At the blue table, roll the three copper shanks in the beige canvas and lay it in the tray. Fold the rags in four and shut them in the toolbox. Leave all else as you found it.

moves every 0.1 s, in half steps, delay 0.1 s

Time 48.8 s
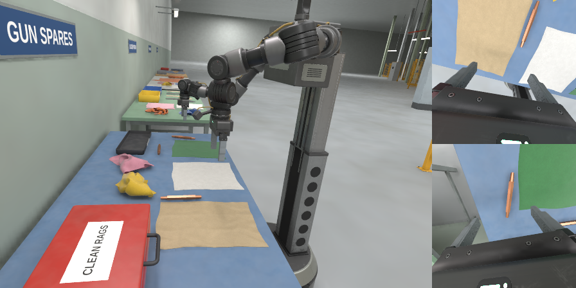C518 R451603684500600500522500402110e526560669 L505583470500600500478500597110e555488448

hold
R500504500 L500504500
R500516500e500516500 L500516500e500516500
R500534500e500534500 L500534500e500534500
R500550500e500548500 L501550501e500550500
R500558500e501550499 L500558500e499554501
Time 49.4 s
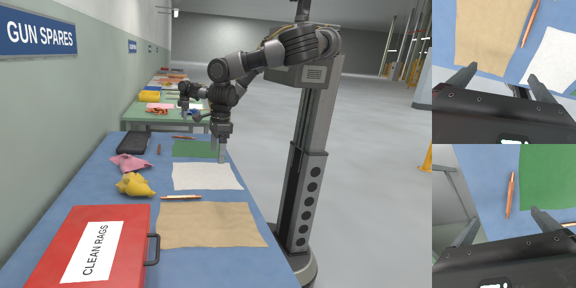C518 R451609684500600500522500402110e526565669 L505589470500600500478500597110e555493448

R500554500e501548499 L500554500e500552500
R500550500e501546499 L501550499e500548500
R500542500e500544500 L500542500e500544500
R500542500e500544500 L500542500e500542500
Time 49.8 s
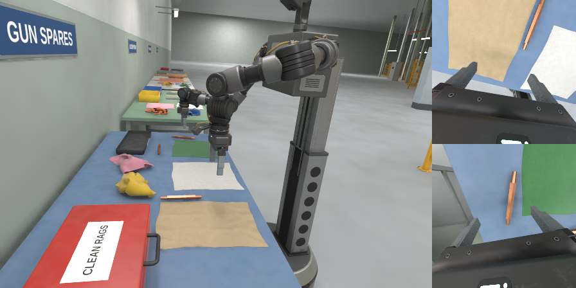C518 R451620684500600500522500402110e526574668 L505599470500600500478500597110e554503448

R500544500e500546500 L500542500e500544500
R500544500e500546500 L500544500e501544499
R500534500e500544503 L500534500e501540499
R500518500e499530504 L500518500e501524499
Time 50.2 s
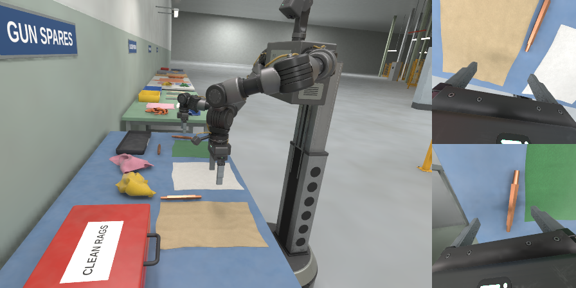C518 R451627684500600500522500402110e526583668 L505606470500600500478500597110e555512448

hold
hold
R501500501
hold
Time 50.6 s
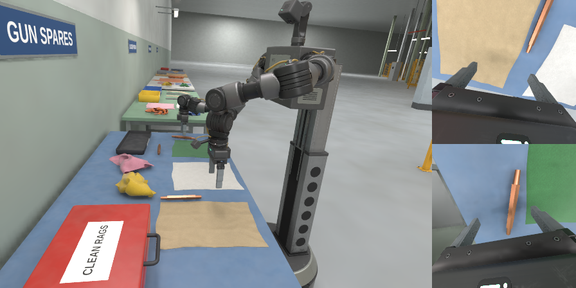C518 R451628684500600500522500403110e526585669 L505607470500600500478500597110e555513448

hold
hold
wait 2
R501500496500506500487e496498504
R501502490500512500500e496498504
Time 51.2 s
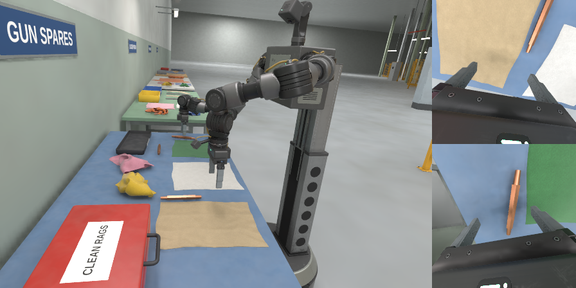C518 R451628684500600500521500402110e526585669 L505608470500600500478500597110e555513448

R500502492500510500500e496496504
Re496496502
R500500500500502500475
R501504493500510500500
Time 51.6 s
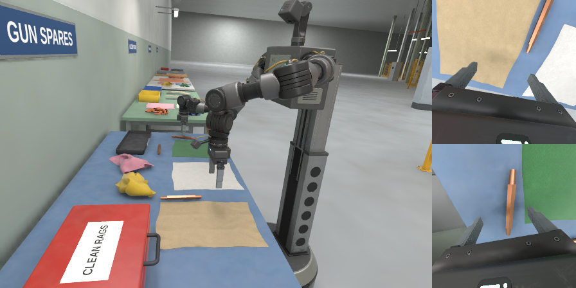C518 R451629683500600500517500401090e525584670 L505608470500600500478500597110e555513448

R501510487500522500466
R501518484500530500500
R501524487500530500482
R501526493500524500500
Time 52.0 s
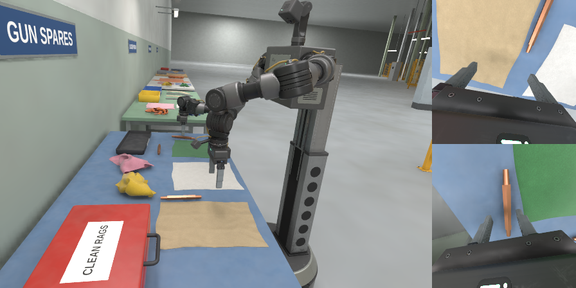C518 R451631681500600500502500400042e525584668 L505608470500600500478500597110e555513448

R503528497500518500500
R501520499500510500500
R501510499500504500500
hold
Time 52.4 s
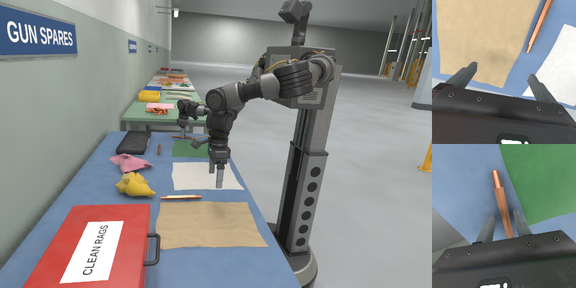C518 R452636680500600500491500400040e525585666 L505608470500600500478500597110e555513448

R500500500
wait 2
R500504500
R500506500
R500508500
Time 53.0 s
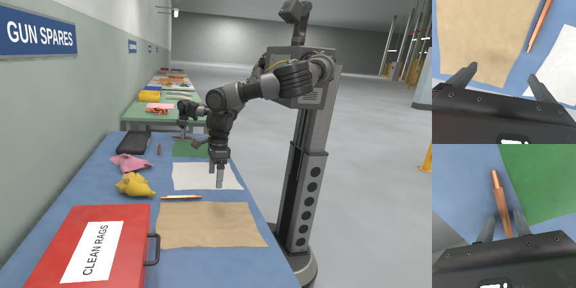C518 R452636680500600500491500400040e525585666 L505608470500600500478500597110e555513448

R499506501
R499506501
R499506501
R500508500
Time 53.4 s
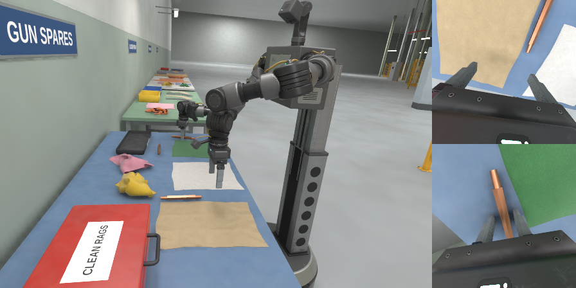C518 R451637680500600500491500400040e525585665 L505608470500600500478500597110e555513448

R500508500
R500500500
hold
hold
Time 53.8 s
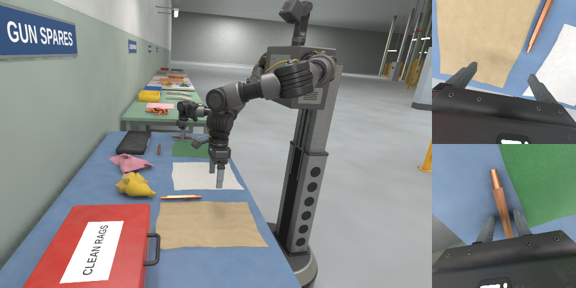C518 R451637680500600500491500400040e525585665 L505608470500600500478500597110e555513448

hold
hold
hold
R500498500500500500486
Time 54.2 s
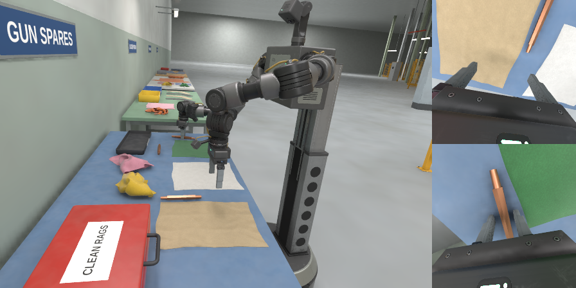C518 R451637680500600500491500400040e525585665 L505608470500600500478500597110e555513448

R500496500
hold
hold
R501500501
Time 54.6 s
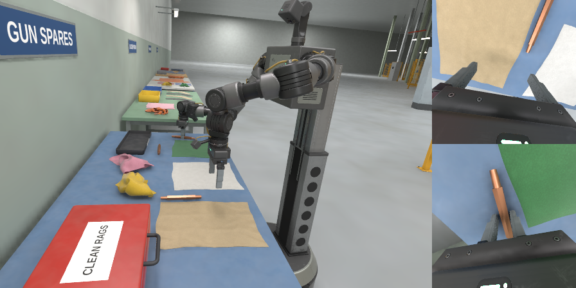C518 R451637680500600500491500400026e525585665 L505608470500600500478500597110e555513448

hold
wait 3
R500500500500500500474
hold
hold
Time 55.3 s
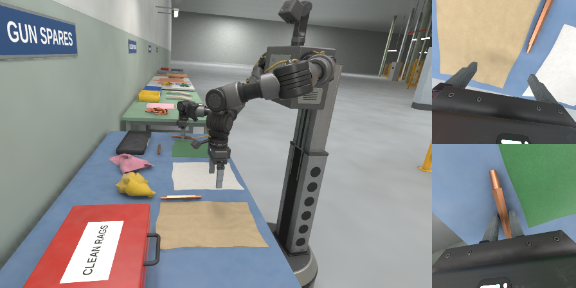C518 R451637680500600500491500400018e525585665 L505608470500600500478500597110e555513448

hold
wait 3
Re508506500
hold
Re514508500
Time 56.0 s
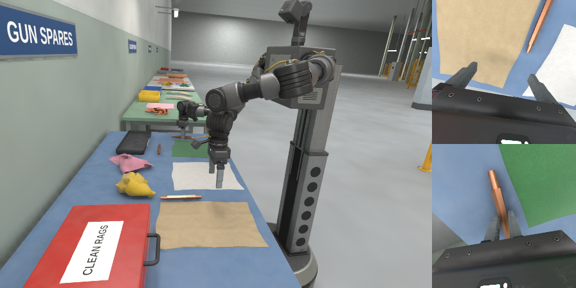C518 R451637680500600500491500400018e526585665 L505608470500600500478500597110e555513448

hold
hold
hold
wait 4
Re492496500
